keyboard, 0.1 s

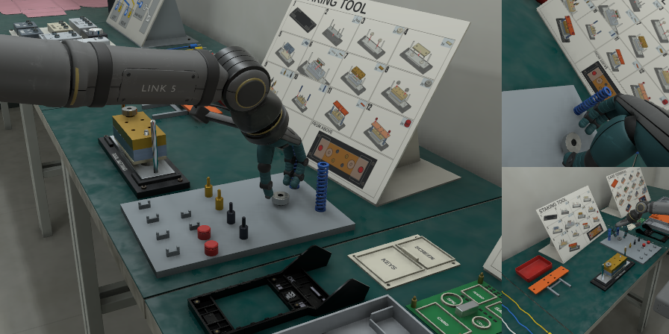R 45 393 781, 0 100 0, 65 0 76, 36, tips 13 15 104, 18 64 105, 4 64 105. Base. Camera 434, 0 42 91, 100 -1 0

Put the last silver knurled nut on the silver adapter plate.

> f5
